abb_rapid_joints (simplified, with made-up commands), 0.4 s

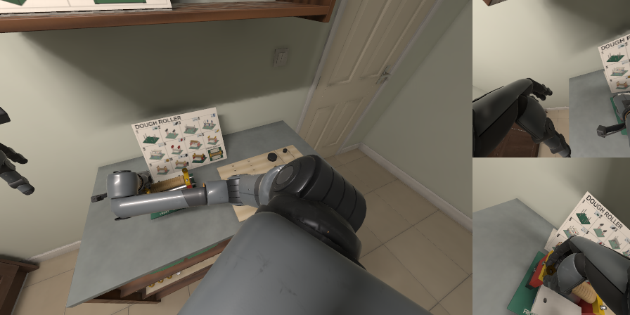R joints 31 20 -45 90 0 -91 82, 612 -110 130, 1 2 -100, 83 -55 -1, 16, tips 16 32 123, 25 64 124, 6 65 124, -13 41 57. L joints 92 57 -67 92 -107 79 -124, 605 58 430, 0 0 -100, -100 0 0, 96, tips 17 13 122, 29 -106 123, 6 -107 125, -18 -107 121. Torso joints 756. Base. Head -53 47. Camera 99 -63 710, 41 -54 -73, -80 -61 0
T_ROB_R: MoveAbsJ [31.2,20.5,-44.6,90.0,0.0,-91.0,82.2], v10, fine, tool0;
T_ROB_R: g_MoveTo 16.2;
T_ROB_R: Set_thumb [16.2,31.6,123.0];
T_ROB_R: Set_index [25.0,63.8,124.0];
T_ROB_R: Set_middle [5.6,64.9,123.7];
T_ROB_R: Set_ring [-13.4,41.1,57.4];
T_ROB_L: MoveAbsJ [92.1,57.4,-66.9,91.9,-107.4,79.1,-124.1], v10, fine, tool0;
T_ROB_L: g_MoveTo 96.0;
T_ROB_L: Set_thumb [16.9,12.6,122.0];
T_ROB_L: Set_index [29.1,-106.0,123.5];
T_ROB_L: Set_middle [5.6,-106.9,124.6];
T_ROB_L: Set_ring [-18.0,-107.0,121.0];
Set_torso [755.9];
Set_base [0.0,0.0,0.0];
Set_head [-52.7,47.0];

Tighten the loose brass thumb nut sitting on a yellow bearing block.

T_ROB_R: MoveAbsJ [39.6,6.3,-39.7,69.9,-4.1,-110.2,110.8], v300, fine, tool0;
T_ROB_R: g_MoveTo 1.3;
T_ROB_R: Set_thumb [18.9,48.3,117.6];
T_ROB_R: Set_index [24.1,55.2,121.6];
T_ROB_R: Set_middle [5.6,55.9,120.3];
T_ROB_R: Set_ring [-13.3,41.1,57.3];
T_ROB_L: MoveAbsJ [92.2,57.4,-66.9,92.1,-107.4,79.2,-123.9], v10, fine, tool0;
